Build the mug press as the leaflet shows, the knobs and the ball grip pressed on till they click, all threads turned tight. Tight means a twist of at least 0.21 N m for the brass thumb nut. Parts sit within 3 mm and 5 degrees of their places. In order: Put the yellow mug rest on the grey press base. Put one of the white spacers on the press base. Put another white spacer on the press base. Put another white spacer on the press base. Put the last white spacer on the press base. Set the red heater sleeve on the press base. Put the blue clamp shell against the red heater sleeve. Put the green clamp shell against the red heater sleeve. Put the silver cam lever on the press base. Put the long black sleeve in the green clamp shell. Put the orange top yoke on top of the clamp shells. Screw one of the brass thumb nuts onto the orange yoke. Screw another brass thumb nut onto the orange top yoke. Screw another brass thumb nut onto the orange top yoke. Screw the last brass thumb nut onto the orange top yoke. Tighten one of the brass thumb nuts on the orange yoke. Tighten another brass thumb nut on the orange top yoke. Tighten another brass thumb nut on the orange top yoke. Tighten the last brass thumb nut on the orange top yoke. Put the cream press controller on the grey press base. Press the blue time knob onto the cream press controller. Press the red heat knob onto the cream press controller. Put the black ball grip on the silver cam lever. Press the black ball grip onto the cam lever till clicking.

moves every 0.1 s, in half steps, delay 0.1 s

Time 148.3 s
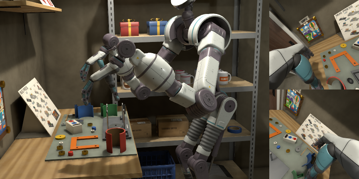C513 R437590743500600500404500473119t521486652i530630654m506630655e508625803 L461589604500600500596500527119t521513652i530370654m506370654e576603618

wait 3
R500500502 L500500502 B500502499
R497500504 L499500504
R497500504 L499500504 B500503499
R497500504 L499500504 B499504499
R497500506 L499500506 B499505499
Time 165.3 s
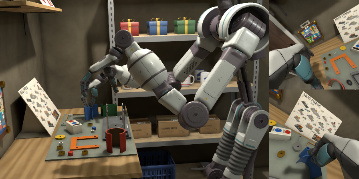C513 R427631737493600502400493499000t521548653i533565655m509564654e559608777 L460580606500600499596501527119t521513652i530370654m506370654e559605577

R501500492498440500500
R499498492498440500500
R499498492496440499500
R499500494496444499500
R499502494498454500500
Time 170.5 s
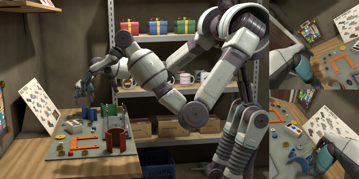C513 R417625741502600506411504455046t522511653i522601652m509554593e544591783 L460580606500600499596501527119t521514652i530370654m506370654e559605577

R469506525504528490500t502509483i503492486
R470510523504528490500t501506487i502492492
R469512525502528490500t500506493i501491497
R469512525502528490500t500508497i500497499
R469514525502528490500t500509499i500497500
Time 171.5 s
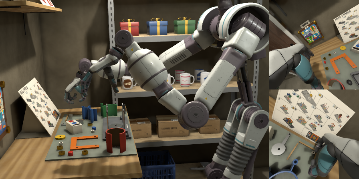C513 R402634755523597500403523503018t525530633i526582635m508554592e527580768 L460580606500600499596501527119t521514652i530370654m506370654e559605577

R486552512500514498500t500502500i500501500
R493536505
R498512502502502500500
R500500502
hold
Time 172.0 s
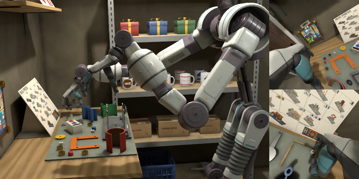C513 R399642757526597498404526511016t524532633i526583635m508554593e524579764 L460580606500600499596501527119t521513652i530370654m506370654e559605577

hold
hold
hold
hold
R500516498
R501530496
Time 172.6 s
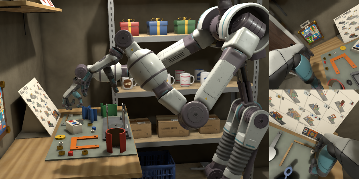C513 R400642757526597498404526511016t524532634i526583635m508554593e524579763 L460580606500600499596501527119t521513652i530370654m506370654e559605577

R501538496
R500532500500500502500
R500518500
hold
hold
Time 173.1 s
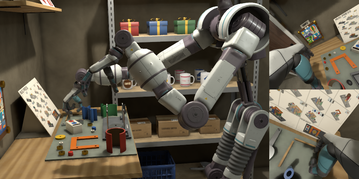C513 R400649756525597498404525511016t524532634i526583635m508554593e525580762 L460580606500600499596501527119t521513652i530370654m506370654e559605577

hold
R500506500
R500508500
R510506500
R523502498
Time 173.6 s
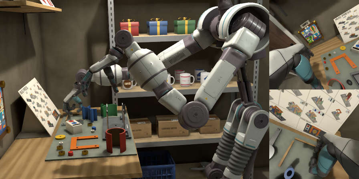C513 R400650756525597498404525511016t524532634i526583635m508554593e525581762 L460580606500600499596501527119t521513652i530370654m506370654e559605577

R531502497i500501501
R533502497
R531502499
R527498498
R515488496
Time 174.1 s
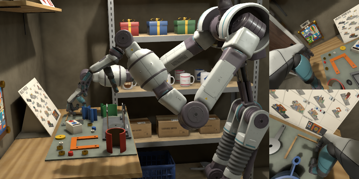C513 R406650756524597498404524511016t524532634i526584636m508554593e532587767 L460580606500600499596501527119t521513652i530370654m506370654e559605577

R506474499
R500458500
R500456500
R500472500
hold
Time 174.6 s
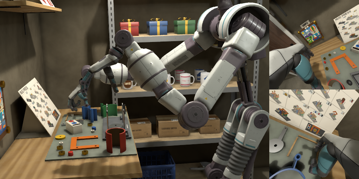C513 R409643755525597498404525511016t524532634i526584636m508554593e533587770 L460580606500600499596501527119t521513652i530370654m506370654e559605577

hold
hold
R484502501500500510500
R469508503502500523500
R455522505505500533500e519520507
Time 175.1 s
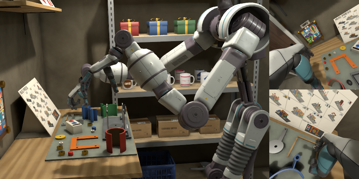C513 R407642756523597498403523511016t524532634i526584636m508554593e533587770 L460580606500600499596501527119t521513652i530370654m506370654e559605577

R450532506504500539500e522524504
R456536507503500533500e519524497
R469532503502500525500e513520492
R486530500
R498522500501500506500
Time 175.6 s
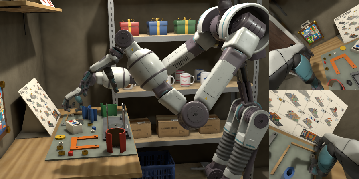C513 R395650757496600501401496512016t524532633i526584636m508554593e537593769 L460580606500600499596501527119t521514652i530370654m506370654e559605577

R502510500
R506510501
R508508499
R510506500
R512506500
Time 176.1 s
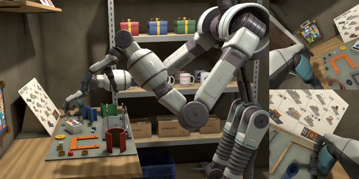C513 R396652757494600501401494512016t524532633i526584636m508554593e539594770 L460580606500600499596501527119t521513652i530370654m506370654e559605577

R512504498
R515502496
R519502497
R520502499
R521500497
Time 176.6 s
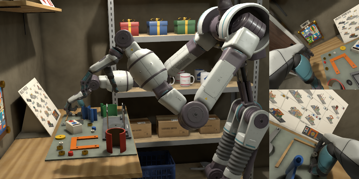C513 R400653756494600501401494512016t524532633i526584636m508554593e542596772 L460580606500600499596501527119t521513652i530370654m506370654e559605577

R516500499
R512500500
R502494500
R496486499
R494478501
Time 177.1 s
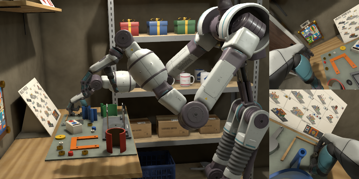C513 R403652756494600501401494512016t524532633i526584636m508554593e545598774 L460580606500600499596501527119t521514652i530370654m506370654e559605577

R496470501
R496466501
R498466500
R500480500
R500492500
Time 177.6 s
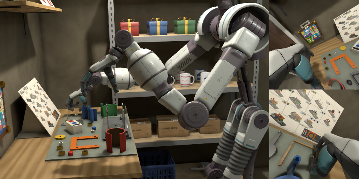C513 R402645756494600501401494512016t524532633i526584636m508554593e544596775 L460580606500600499596501527119t521513652i530370654m506370654e559605577

hold
hold
R499462496t500499500i500501500
R498424486t500495500i499505500
R496410449500496500500t500491501i499508499
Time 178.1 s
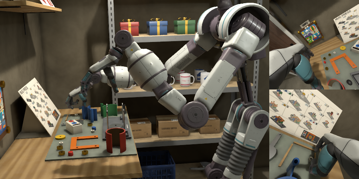C513 R402637755494600501401494512019t524531633i525586636m508554593e543595776 L460580606500600499596501527119t521513652i530370654m506370654e559605577

R497432408500494498500t498490505i498510504
R494456377501492496500t496491509i497509509e465492454
R491468369501492496500i498506508e463492443
R492480367500492498500e464494435
R494490367500492498500e467496430
